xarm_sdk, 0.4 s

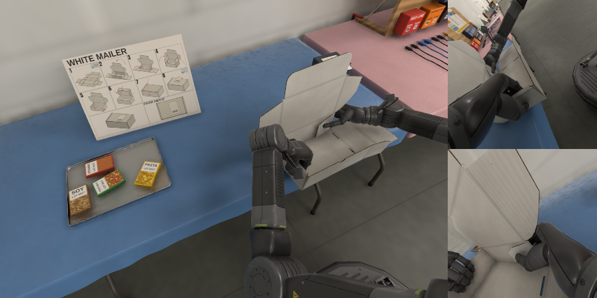R 593 -60 817, -9 97 -24, 99 12 12, 3, tips 15 33 123, 21 53 125, 4 50 125, -12 49 119, -28 88 110. L 463 137 810, 0 -3 -100, -8 100 -3, 8, tips 16 -38 122, 21 -60 125, 4 -61 124, -12 -62 121, -28 -62 109. Base. Camera 141 470 1454, 60 -20 -77, -39 -92 -6
right.set_servo_cartesian([593.4, -60.1, 817.1, 153.4, -74.6, 122.5])
right.set_gripper_position(30)
right.move_thumb(14.8, 33.1, 123.3)
right.move_index(21.4, 52.9, 125.0)
right.move_middle(4.3, 50.0, 124.9)
right.move_ring(-11.6, 48.8, 119.3)
right.move_little(-27.8, 87.5, 109.8)
left.set_servo_cartesian([463.5, 136.7, 810.1, -178.5, 0.0, -175.6])
left.set_gripper_position(69)
left.move_thumb(16.1, -38.0, 122.4)
left.move_index(21.0, -60.5, 124.9)
left.move_middle(3.7, -61.0, 124.5)
left.move_ring(-12.0, -61.6, 120.9)
left.move_little(-27.8, -61.9, 109.3)
base.move(0.0, 0.0, 0.0)

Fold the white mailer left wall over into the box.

right.set_servo_cartesian([592.5, -59.1, 813.6, 154.1, -74.3, 121.9])
right.set_gripper_position(0)
right.move_thumb(6.6, 58.9, 111.4)
right.move_index(20.4, 40.9, 120.0)
right.move_middle(5.3, 33.9, 114.9)
right.move_ring(-11.5, 47.5, 118.7)
right.move_little(-28.0, 88.7, 109.7)
left.set_servo_cartesian([462.3, 132.9, 807.9, -183.9, 0.2, -175.2])
left.set_gripper_position(266)
left.move_thumb(15.7, -21.5, 123.7)
left.move_index(21.1, -73.4, 125.9)
left.move_middle(3.8, -73.2, 125.4)
left.move_ring(-12.0, -74.6, 120.9)
left.move_little(-27.8, -75.8, 109.4)
